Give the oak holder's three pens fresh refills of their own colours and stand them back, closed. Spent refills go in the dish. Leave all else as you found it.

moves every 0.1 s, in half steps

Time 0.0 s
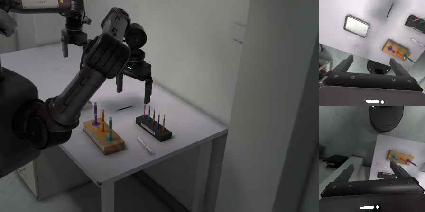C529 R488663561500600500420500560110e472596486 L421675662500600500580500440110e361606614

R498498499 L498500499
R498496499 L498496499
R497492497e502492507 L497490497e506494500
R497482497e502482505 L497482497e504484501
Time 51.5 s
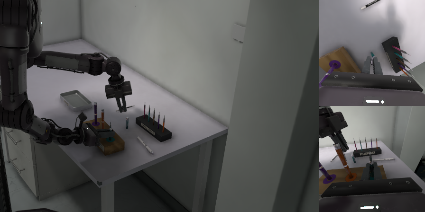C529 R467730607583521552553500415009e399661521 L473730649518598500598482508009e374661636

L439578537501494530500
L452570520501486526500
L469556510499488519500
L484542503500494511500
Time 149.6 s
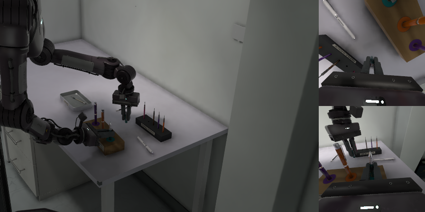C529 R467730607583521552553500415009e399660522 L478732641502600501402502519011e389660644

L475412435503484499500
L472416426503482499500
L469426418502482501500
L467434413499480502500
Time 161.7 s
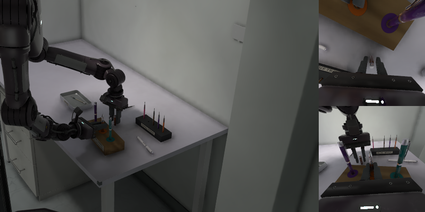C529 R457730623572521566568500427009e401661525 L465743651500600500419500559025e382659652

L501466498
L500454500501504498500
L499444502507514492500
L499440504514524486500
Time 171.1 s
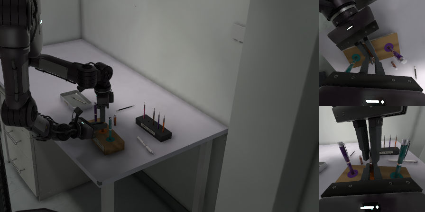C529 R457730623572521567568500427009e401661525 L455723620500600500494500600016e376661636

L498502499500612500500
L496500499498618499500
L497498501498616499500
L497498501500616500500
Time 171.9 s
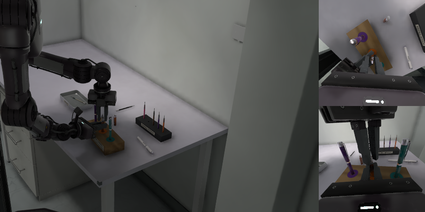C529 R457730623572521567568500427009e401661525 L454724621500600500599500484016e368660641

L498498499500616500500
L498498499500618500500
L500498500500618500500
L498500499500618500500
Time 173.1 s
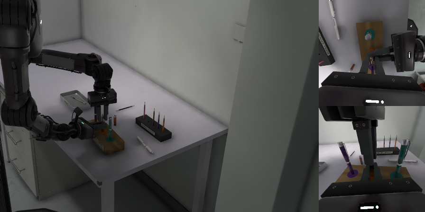C529 R457730623572521567568500427009e401661525 L455723620500600500404500471016e372660641

L498498499500618500500
L498500499500618500500
L498500499500616500500e515502499
L498498499500616500500e500502494
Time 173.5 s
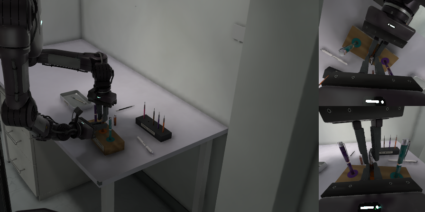C529 R457730623572521566568500427009e401661525 L455724621500600500417500556016e378661643

L497498497500618500500e498500493
L498500499500618500484e503498499
L497500501500588500500
L498498499500540500500
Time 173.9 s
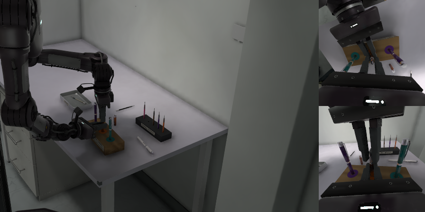C529 R457730623572521567568500427009e401661525 L454723621500600500476500597015e378661642

hold
hold
hold
hold
L499498497500468500500
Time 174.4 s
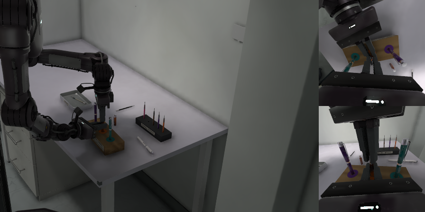C529 R457730623572521567568500427009e401661525 L454723621500600500474500596009e378661642

L499498497500420500500
L498498499500390500500
L498498499500382500500
L498500499500382500500
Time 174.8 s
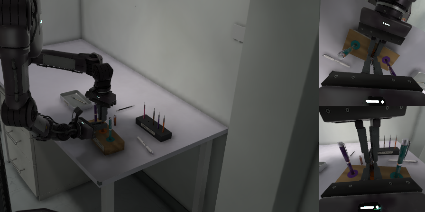C529 R457730623572521567568500427009e401661525 L454723620500600500412500548009e373661641

L498500499500382500500
L498498499500382500500
L498498499500382500500
L498498499500382500500
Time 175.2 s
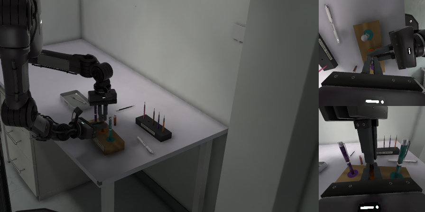C529 R457730623572521567568500427009e401661525 L455723620500600500408500460009e369660641

L496500499500382500500
L496500499500382500500
L496500499500382500500
L496498499500384500500
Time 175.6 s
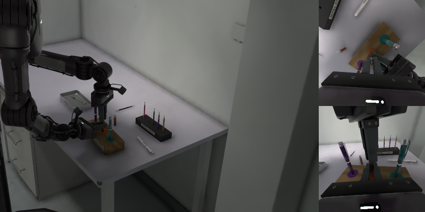C529 R457730623572521567568500427009e401661525 L455723621501600500474500403009e367660641

L496498499499384502500
L496500499499382502500
L496500499500382500500
L494500498500384500500
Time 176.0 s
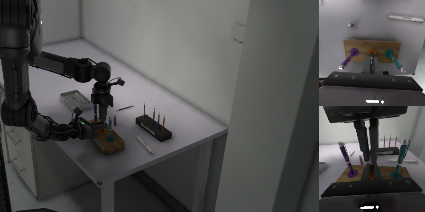C529 R457730623572521567568500427009e401661525 L455723621500600500559500419009e368660641

L497500497498384499500
L497500497499382502500
L497498497499382502500
L497498497500384500500e527502480
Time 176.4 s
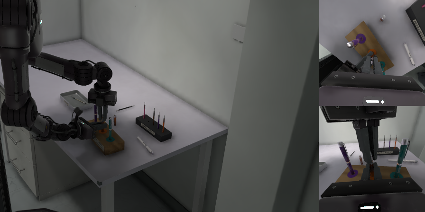C529 R457730623572521567568500427009e401661525 L455723621500600500600500496009e371661640

L498498495500382500500
L498500495500382500500
L497500497498382499500e516502485
L499498497498384499500e504502495
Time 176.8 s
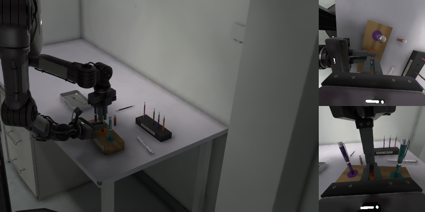C529 R457730622572521567568500427009e401661525 L454723621500600500565500576009e376661636

L499498497500384500500e500500500
L499498497500382500500e503498499
L499500497500382500500e504500495
L499500497500414500500e503502497
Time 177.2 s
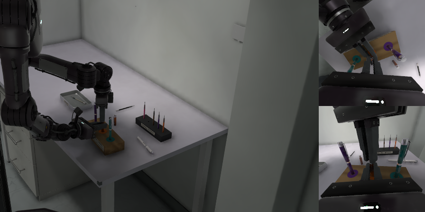C529 R457730623572521567568500427009e401661525 L454723621500600500485500599009e376661636

L499498497500462500500
hold
hold
L499500497498500499510
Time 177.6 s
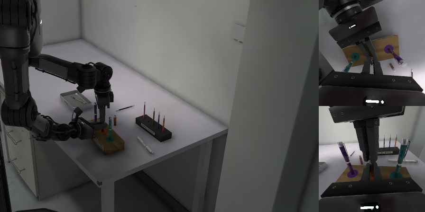C529 R457730623572521567568500427009e401661525 L454723621500600500476500597009e376661636

L499498497498500499507
hold
hold
hold
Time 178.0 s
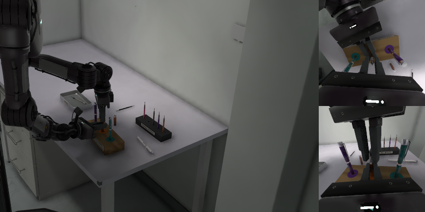C529 R457730623572521567568500427009e401661525 L454723620500600500476500597019e376661635

L500500500
L499500502500512500500
L497500501500554500500
L497500501500598500500
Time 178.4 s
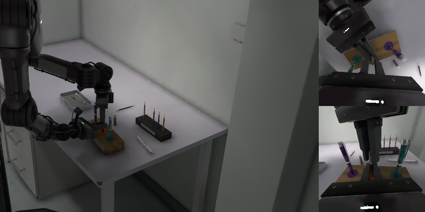C529 R457730623572521567568500427009e401661525 L455723620500600500504500600016e375661636

L497500501500616500500
L498498499501618498500
L498498499501618498500
L498498499498616499500
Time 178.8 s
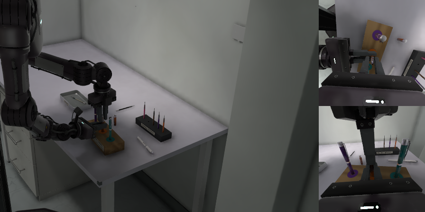C529 R457730623572521567568500427009e401661525 L454723621500600500581500559016e371660640

L498500499499616502500
L499500497500618500500
L500498500498618499500
L498498499498618499500
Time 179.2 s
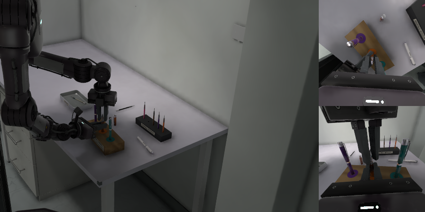C529 R457730623572521567568500427009e401661525 L455723621500600500596500473016e368660641

L498498499500618500500
L498500499500616500500
L498500499500616500500
L499500497500618500500
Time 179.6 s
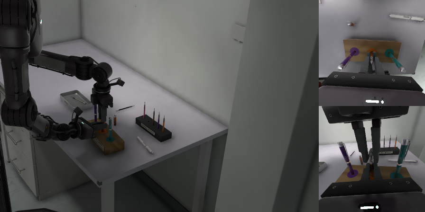C529 R457730623572521567568500427009e401661525 L454724620500600500540500408016e367660641

L498498499500618500500
L498498499500618500500
L498498499500618500500
L498498499500616500500
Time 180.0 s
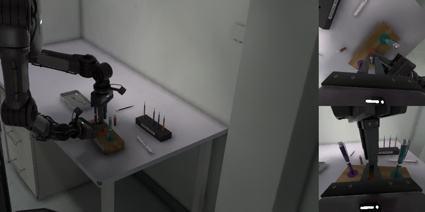C529 R457730623572521567568500427009e401661525 L454723621500600500453500412016e368660642

L498500499500616500500e527504495
L498500499499618502500
L498498499499618502500
L499498497500616500500
